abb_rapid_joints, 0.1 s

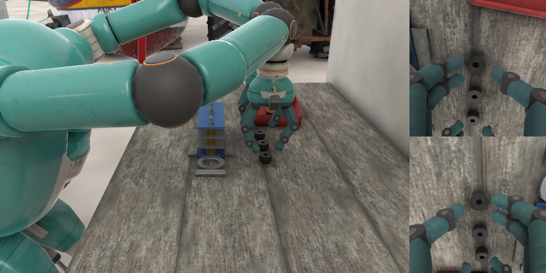R joints 121 48 -71 82 97 -97 -119, 570 -75 45, -1 1 -100, -100 -1 1, 32, tips 0 -25 146, 12 24 146, -12 24 147. L joints 137 44 -95 78 -67 83 61, 569 43 45, -1 0 -100, 100 3 -1, 33, tips 0 25 145, 12 -25 146, -12 -24 147. Torso joints 342. Base. Camera 476 -784 385, -5 91 -42, 100 4 -2
T_ROB_R: MoveAbsJ [121.1,48.0,-70.8,81.7,97.1,-97.0,-119.4], vmax, fine, tool0;
T_ROB_R: g_MoveTo 31.6;
T_ROB_R: Set_thumb [0.0,-24.5,145.5];
T_ROB_R: Set_index [11.5,24.0,146.4];
T_ROB_R: Set_middle [-11.5,24.3,146.5];
T_ROB_L: MoveAbsJ [136.6,44.5,-95.2,78.0,-67.0,83.4,60.7], vmax, fine, tool0;
T_ROB_L: g_MoveTo 32.6;
T_ROB_L: Set_thumb [0.0,25.1,145.4];
T_ROB_L: Set_index [11.5,-24.8,146.5];
T_ROB_L: Set_middle [-11.5,-24.4,146.6];
Set_torso [341.5];
Set_base [0.0,0.0,0.0];

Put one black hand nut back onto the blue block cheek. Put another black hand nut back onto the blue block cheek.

T_ROB_R: MoveAbsJ [119.7,48.0,-71.8,82.2,96.2,-95.0,-119.4], vmax, fine, tool0;
T_ROB_R: g_MoveTo 23.6;
T_ROB_R: Set_thumb [0.0,-19.5,145.5];
T_ROB_R: Set_index [11.5,19.0,146.4];
T_ROB_R: Set_middle [-11.5,19.3,146.5];
T_ROB_L: MoveAbsJ [134.9,44.3,-95.8,79.0,-68.3,81.4,61.3], vmax, fine, tool0;
T_ROB_L: g_MoveTo 24.9;
T_ROB_L: Set_thumb [0.0,20.1,145.4];
T_ROB_L: Set_index [11.5,-19.8,146.5];
T_ROB_L: Set_middle [-11.5,-19.4,146.6];
